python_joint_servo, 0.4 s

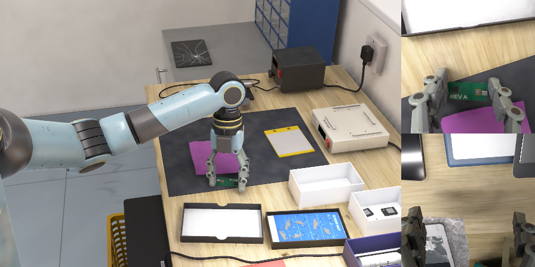R joints 57 0 61 0 -115 0, 626 -242 75, -4 0 -100, 0 -100 0, 104. L joints 29 44 76 52 -107 -118, 468 513 13, -3 -19 -98, -94 35 -4, 55. Torso joints 346. Camera 302 -328 781, 10 80 -59, 99 -15 -3
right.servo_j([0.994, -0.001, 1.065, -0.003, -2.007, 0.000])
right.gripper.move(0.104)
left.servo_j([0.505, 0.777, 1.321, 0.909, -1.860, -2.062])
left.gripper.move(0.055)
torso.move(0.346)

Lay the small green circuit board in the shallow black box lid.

right.servo_j([0.993, 0.000, 1.070, -0.002, -2.011, 0.000])
left.servo_j([0.500, 0.788, 1.345, 0.934, -1.882, -2.031])
left.gripper.move(0.045)
